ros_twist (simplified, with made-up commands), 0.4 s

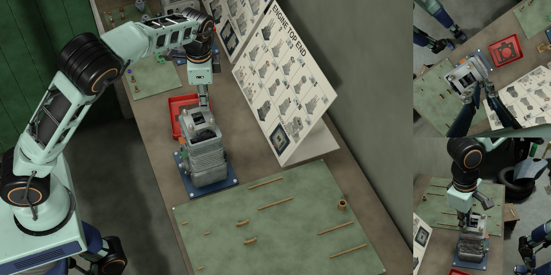R 498 172 252, 0 0 -100, 31 95 0, 12. Base. Camera 258 -830 1469, 14 58 -80, 95 -31 -7

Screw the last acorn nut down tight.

twist: {linear: {x: -0.002, y: 0.001, z: 0.000}, angular: {x: 0.01, y: 0.00, z: -2.21}}
gripper: {position: 0.000}
cmd_vel: {linear: {x: 0.000, y: 0.000}, angular: {z: 0.000}}
